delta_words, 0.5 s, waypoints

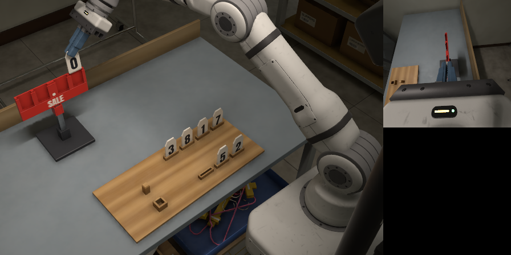R -310 761 1003, -56 68 -46, -63 1 78, 3. Base. Camera 1872, 0 72 69, 100 -1 0

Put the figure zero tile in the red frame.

R down 8 close 2 B500500500
